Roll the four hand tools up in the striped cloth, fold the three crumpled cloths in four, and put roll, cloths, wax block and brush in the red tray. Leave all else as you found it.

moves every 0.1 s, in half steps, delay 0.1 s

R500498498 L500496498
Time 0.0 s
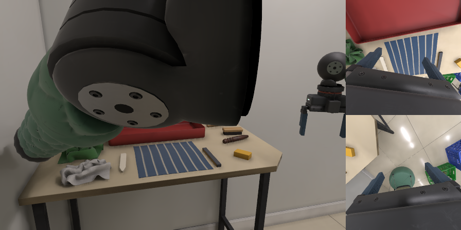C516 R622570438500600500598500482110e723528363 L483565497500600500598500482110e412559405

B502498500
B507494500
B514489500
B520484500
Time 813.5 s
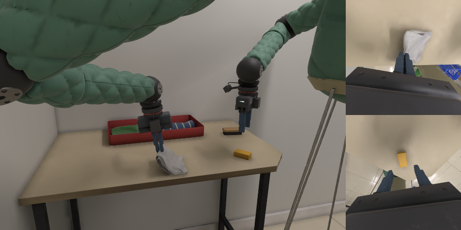C516 R569575470500600501555499584056e642477561 L488587449515599501599484506003e444501332

L464492508500514502500
L464492508500516502500
L466492510500518500500
L469492513500518500500
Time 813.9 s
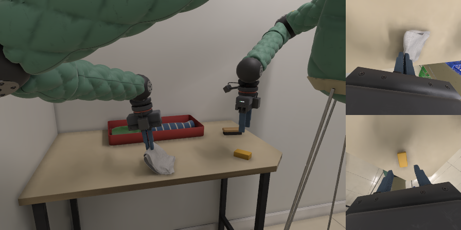C516 R569575469500600501555499584056e642477561 L480586451515599499599485495003e443499333

L473492515500520502500
L476492518500522502500
L478494520500522500500
L478494518500522500500
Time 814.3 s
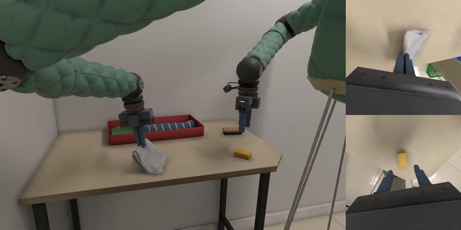C516 R569575470500600501555499584056e642477561 L473585455515599496597485479003e442498337

L476492518500522500500
L476494520500522500500
L476494518502522502500
L476494520502524502500e496496536
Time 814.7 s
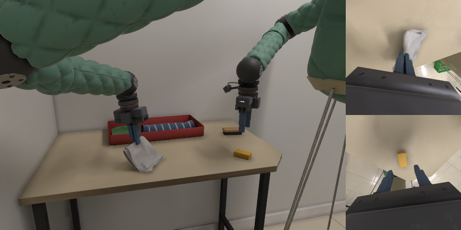C516 R569575470500600501555499584056e642477561 L468585458515599494593484465003e441498341

L478492522500526500500
L481492525500526500500
L483492529500526500500
L486492534500528500500
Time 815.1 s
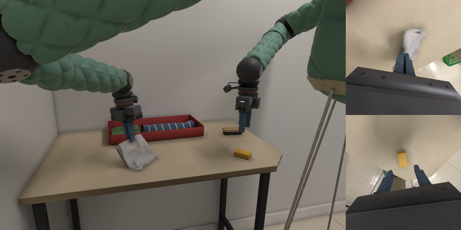C516 R569575470500600501555499584056e642477561 L463584463513599492584485448003e440496346

L484492534500530502500
L484492532500530502500
L486492532500530500500
L486492532500530500500
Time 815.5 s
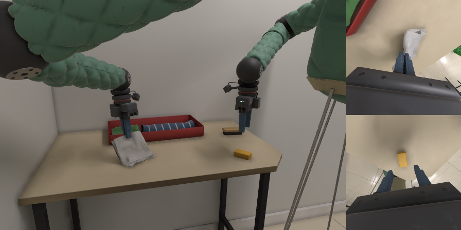C516 R569575470500600501555499584056e642477561 L458583472511599489569485429003e440496356

L488492534502528502500
L488492534502524502500
L494492533500522500500
L495492530500518500500e504496547
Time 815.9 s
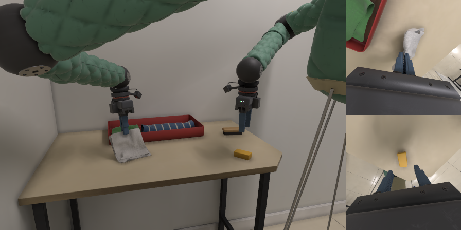C516 R569575470500600501555499584056e642477561 L455582479508599487553485417003e440496364

L498494520
hold
R502498498 L505498497500502500500
hold
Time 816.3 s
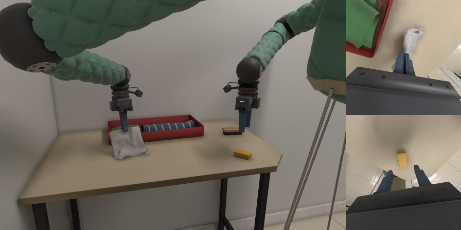C516 R569575470500600500555500584056e642477561 L454582483507599487548485414003e440495367

L502496498
hold
L501496504
L499496516500508500500
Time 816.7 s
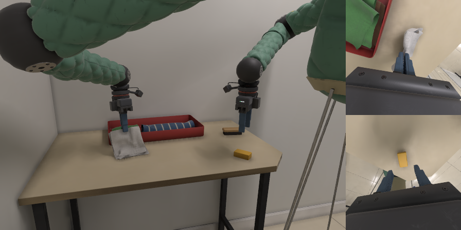C516 R569575469500600501555499584056e642477561 L454581483507599487548485413003e440495368

L497494528500516500500
L498492532500518500500
L498492532500518502500
L496492532502516502500
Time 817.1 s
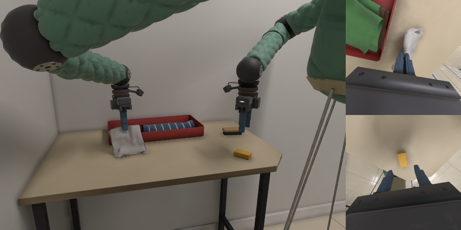C516 R569575470500600501555499584056e642477561 L453581488507599486539484409003e441495373

L498494532502514500500
L497494528500510500500
L497496528500508500500
L499496528500506500500
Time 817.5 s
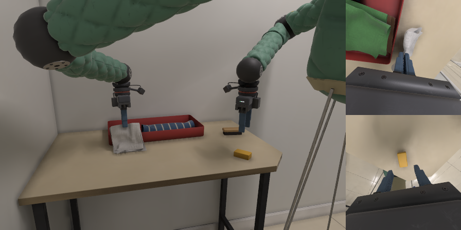C516 R569575470500600501555499584056e642477561 L452580495505599485529485406003e443495381

L497494526500506502500
L499494526502508502500
L499496526502506500500
L497496526500504500500
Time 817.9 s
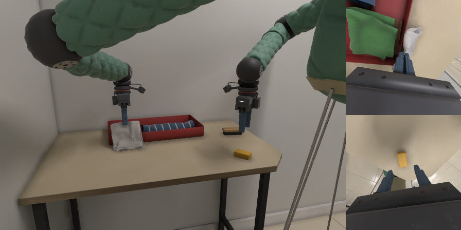C516 R569575470500600501555500584056e642477561 L451580501504599485525485404003e444495385

L497496528500504500500
L497498528502502500500
L497500528
L499500528502498502500
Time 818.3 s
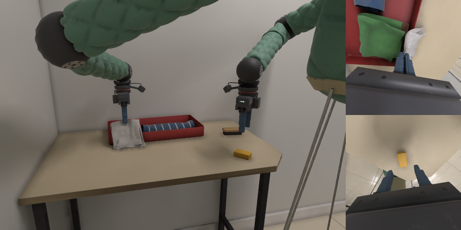C516 R569575470500600500555500584056e642477561 L450580508504599486523485404003e446495393

L497500528e517500542
L497502528502500500500
L497502528504500501500
L496504524
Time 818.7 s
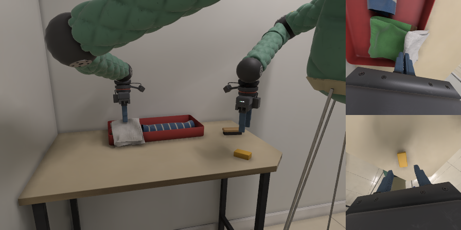C516 R569575470500600500555500584056e642477561 L449582515503599487523486404003e448495399

L496504522
L498504524502500500500
L498504524
L496506522
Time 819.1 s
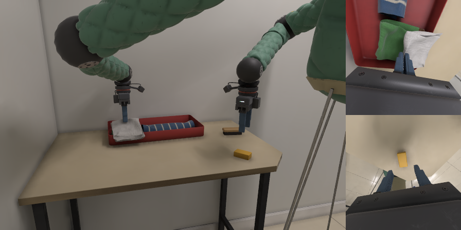C516 R569575470500600500555500584056e642477561 L448583520503599488524488404003e451496404

L497506518502500500500
L497506516
L499506514504500503500
L499506514
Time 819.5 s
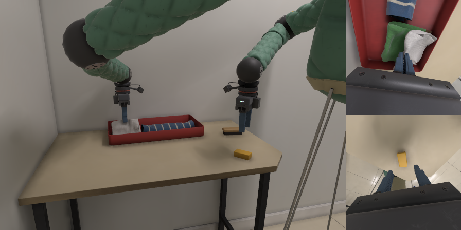C516 R569575470500600500555500584056e642477561 L447585525503599489524489404003e453497407

L498508514
L498508512
L500508510502500500500
L501508508
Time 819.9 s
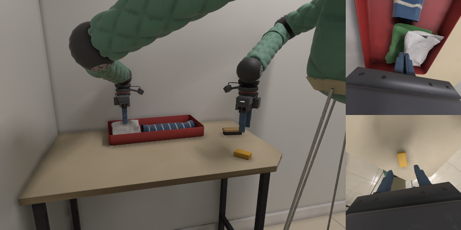C516 R569575470500600500555500584056e642477561 L446588528502599490524490404003e455498411

L501508506502500500500
L499506506
L499506506502502500500
L499504504
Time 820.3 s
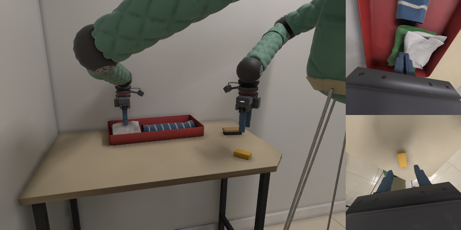C516 R569575470500600500555500584056e642477561 L446590530502600491524491403003e457500412

L502502502502500500500
hold
hold
L500496498
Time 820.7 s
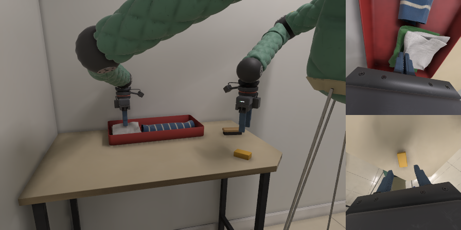C516 R569575470500600500555500584056e642477561 L445591530502600492524492403003e457500413

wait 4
L500496498
hold
hold
hold
L500500498502500500500
L500506498
L502508500502500500500
L502506502502500500510
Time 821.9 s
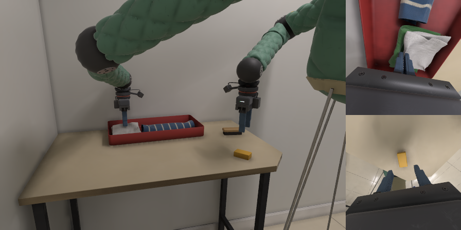C516 R569575470500600500555500584056e642477561 L445592530502600493524492403003e457501413

L500502502504500501504
L500498500504500501508
L500496500
L500496502502500502514
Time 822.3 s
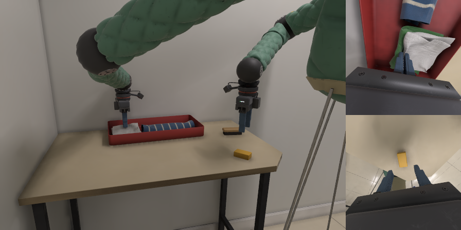C516 R569575470500600500555500584056e642477561 L445593531502600495524494403003e457501412

L502496502
L502496502502500500505
L502496502504500501500
L500494500504500501503
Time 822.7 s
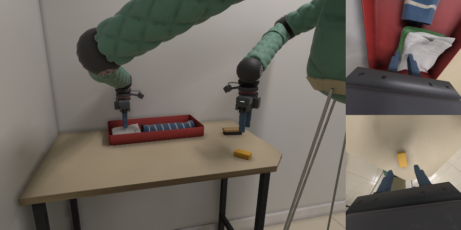C516 R569575470500600500555500584056e642477561 L445593532501600496524496403022e457501412

L500488500
L500482498e509496518
R500502498 L502478498502500500500e505492515
R500508498 L502478498502500500504
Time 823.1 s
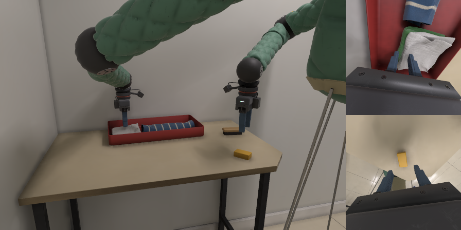C516 R569575470500600500555500584056e642477561 L445591532501600497524497403025e456500411

R501514496500502500500 L500478498502500500500
R501520496500504500500 L501478496502500500503
R501522496 L500474488
R501520496500502500500 L502472480500500500503
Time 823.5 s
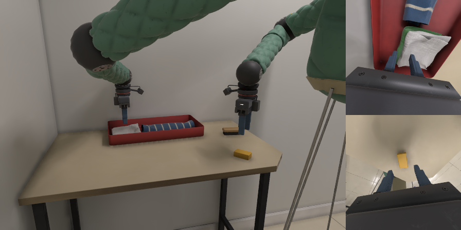C516 R569579469500600500556500583056e642481560 L445587532500600499524499403032e454498409

R501520496500504500500 L502472478502498500500
R501520496 L502472478502498500503
R501520496500502500500 L502472478500498500500
R500520498500504500500e494508497 L502470476500498500503
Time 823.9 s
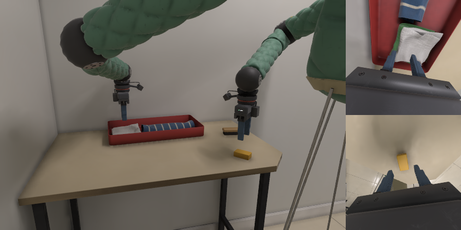C516 R568584469500600500558500582056e642485559 L445581528500600500525500403038e450496403

R500520498 L502470476
R500520498500502502500 L502470478500498500503
R502516498500502502500 L502470478
R502510498500502500500 L504472480502498500500
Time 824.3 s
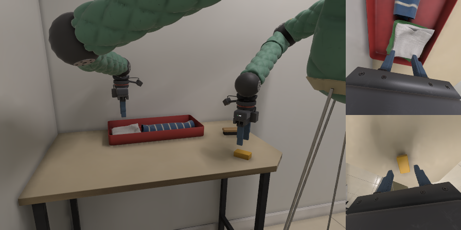C516 R568589469500600500560500580056e642487559 L445575523500600500527500404044e447493397

R500504498 L502482486
hold
hold
hold
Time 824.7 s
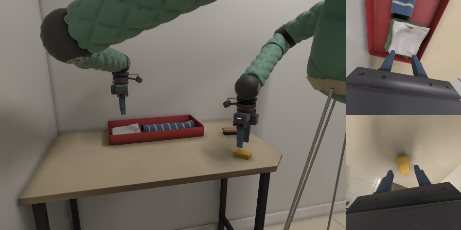C516 R568590469500600500560500580056e642488559 L445573521500600501527501404044e446493395

hold
hold
R502508498502500500497 L500492490500500500503e502496511
R503520496502500500496 L500486478500498500505
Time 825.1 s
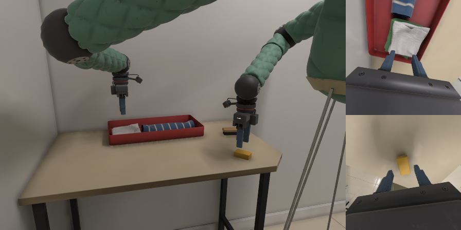C516 R568590469500600500560500580056e641488558 L445573521500600501527501404044e446492395

R503524496 L498480467500496500500
R503522496 L497480459500496500500
R505522497e496508497 L496478455500496500500
R504522499500500500496 L494478454500496500504
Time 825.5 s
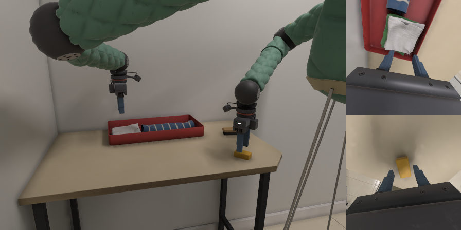C516 R568596468500600501560500580052e641492557 L444569513499600501530501405049e442490386

R502518500 L496478455500496500500
R502514498500500500496 L498478455
R502512498 L496478455498496500500
R502510498500500500496 L498478457498496500504
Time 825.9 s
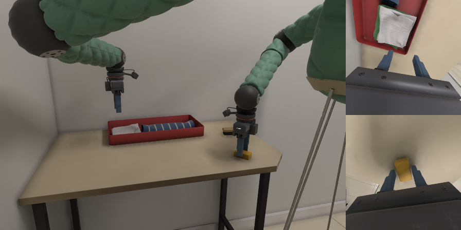C516 R568600468500600501560499580044e641494556 L443565503499600501532501405053e439488376

R502506500 L498478457500496500500
R502500500500500502496 L498478455500496500500
R502498498 L496476455500496500500
R502498498500500500496 L496476457500496500500
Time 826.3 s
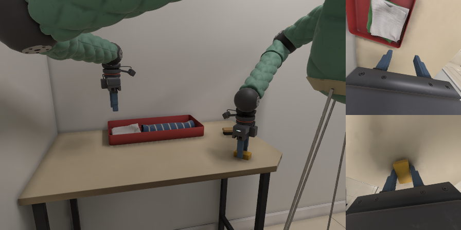C516 R568601468500600500560500580036e641495556 L442561493499600500535501407057e437485366

L500480467
L500486476500498500503
L500492488
R504498501500500500496 L503496496
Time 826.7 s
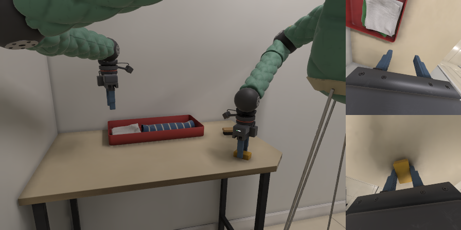C516 R568601468500600500560500580035e641495556 L441558487499600501537501407060e436484360

Le501498518
hold
hold
hold
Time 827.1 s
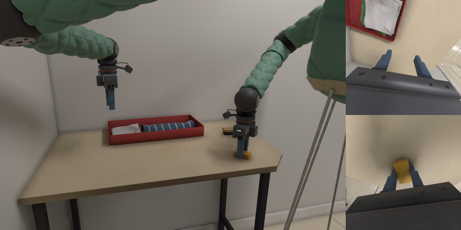C516 R568601468500600500560500580035e641494556 L441558487499600501537501407060e436483361

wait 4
L504496501
hold
L504496501
hold
hold
R500492500
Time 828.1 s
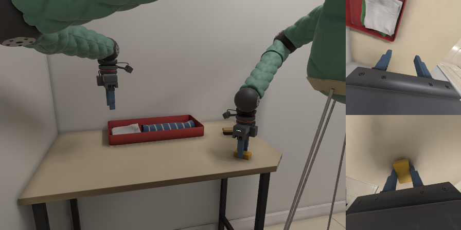C516 R568601468500600500560500580035e641494556 L441558487499600501537501407060e436483361

R498486502500502500500
R497480504
R495476505500502500500e495482505
R493472507e493478507
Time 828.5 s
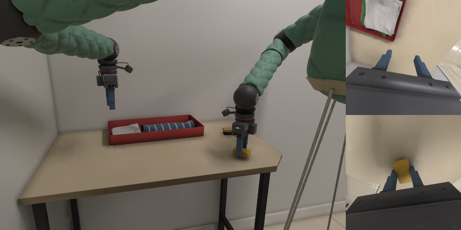C516 R567598469500600500561500579035e641492557 L441558487499600501537501407060e436483361

R495470505500502500500e495480505
R495472505e499482506
R493474507500502500500e497482506
R486476510500504500500e493486503
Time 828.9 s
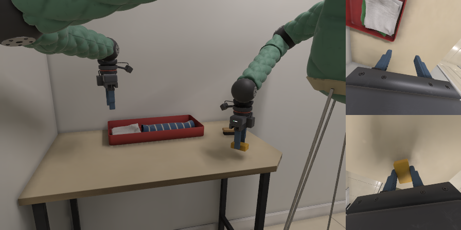C516 R565592471500600500562500578035e640488558 L441558487499600501537501407060e436483361

R477476512500506500500e489486502
R469480517500508500500e486486501
R462484520500510502500e482486501
R460486521500510502500e482488501
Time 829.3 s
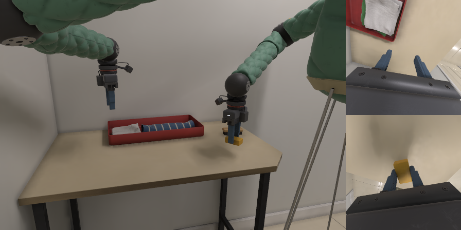C516 R558588474500600500567500574035e638485559 L441558487499600501537501407060e436483361

R457486523500510500500
R458484521500510500500
R457484523502510500500
R460484521502510500500
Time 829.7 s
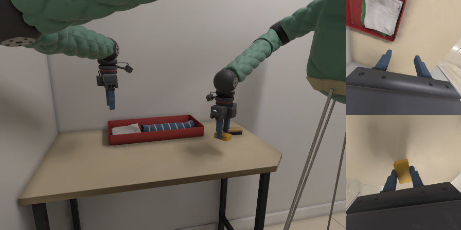C516 R548585479500600500572499569035e634484558 L441558487499600501537501407060e436483361

R460484521500508502500
R460486521500508502500e478490498
R460484521500510500500
R460484521500510500500
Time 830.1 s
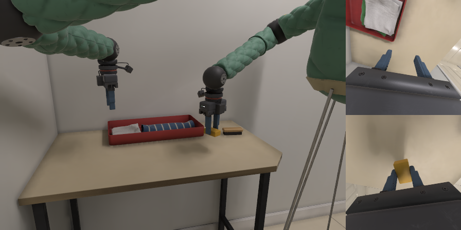C516 R538582484500600500577500564035e629482558 L441558487499600501537501407060e436483361

R460486521500510500500
R459488523500510500500
R457490525502510502500
R459494525502510502500e473498493
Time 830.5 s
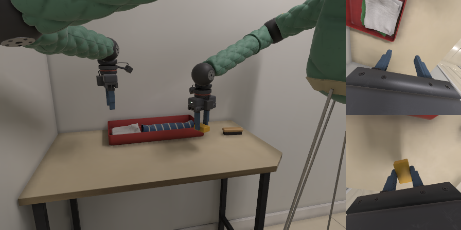C516 R528580489500600500582500557035e625481557 L441558487499600501537501407060e436483361

R459496527500510500500
R459496527500510500500
R461498527500510502500
R458500529500512502500
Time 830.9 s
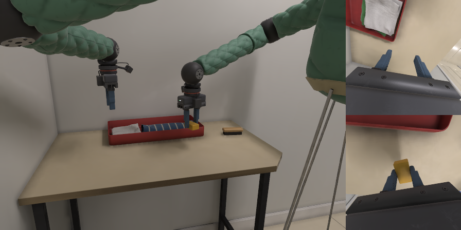C516 R519580495500600500586500551035e621481556 L441558487499600501537501407060e436483361

R459500527500512500500e468504488
R459498525502510500500
R458496529502510500500
R459498527500510500500
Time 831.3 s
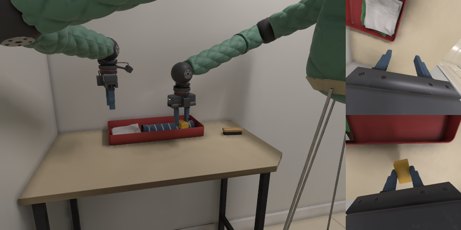C516 R509581502500600501590499543035e615481554 L441558487499600501537501407060e436483361

R459498527500510502500
R459498527500510502500
R459496527500512500500e462506483
R459498527502512500500e460502483
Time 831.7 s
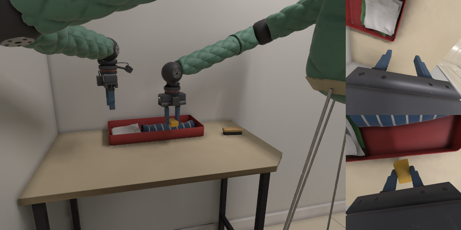C516 R499581508500600500593500536035e610482551 L441558487499600501537501407060e436483361

R461498527502510500500
R465500524500508500500
R470502521500508502500
R478506518500506502500
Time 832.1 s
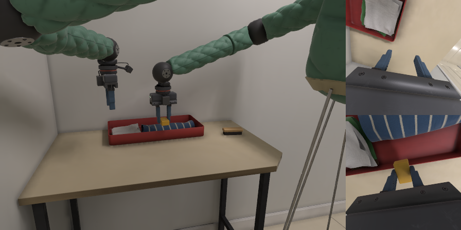C516 R490582513500600500596500529035e605483549 L441558487499600501537501407060e436483361

R485508516
R488508512502502500500
R487508514502504500500
R485510514500504500500
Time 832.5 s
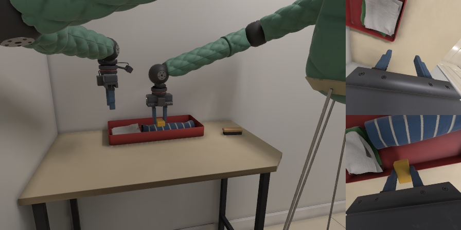C516 R486584517500600501596500526035e602485547 L441558487499600501537501407060e436483361

R485508514500504500500
R490506510e475512483
R495504507e480508486
Re484508489
